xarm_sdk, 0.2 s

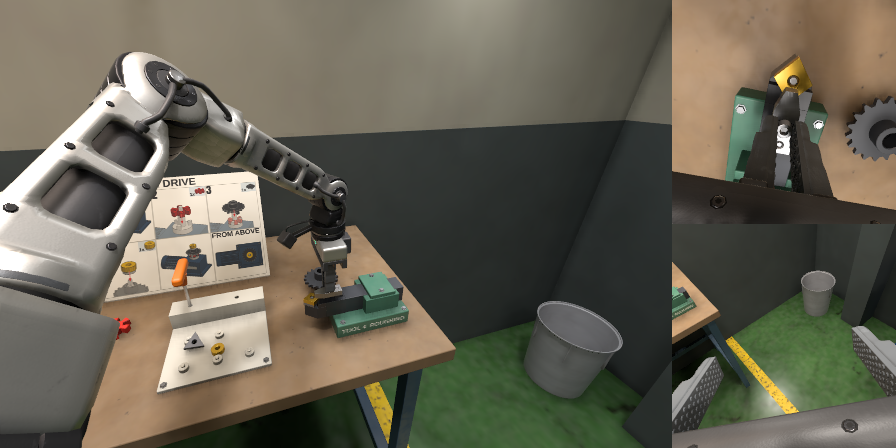R 165 -330 426, 85 23 -47, 32 -94 12, 110. L 502 361 108, 1 0 -100, 61 79 0, 12. Base. Head 36 26. Camera 114 54 495, 72 53 -44, 59 -81 0
right.set_servo_cartesian([164.9, -330.0, 426.0, 165.9, -61.0, 31.2])
right.set_gripper_position(850)
left.set_servo_cartesian([502.4, 360.6, 108.2, 179.8, 0.2, 142.6])
left.set_gripper_position(95)
base.move(0.0, 0.0, 0.0)
head.move(36.3, 26.3)

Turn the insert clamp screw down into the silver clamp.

right.set_servo_cartesian([164.8, -330.1, 426.0, 165.9, -61.0, 31.2])
left.set_servo_cartesian([502.0, 360.2, 108.1, 179.8, 0.2, 141.8])
left.set_gripper_position(60)
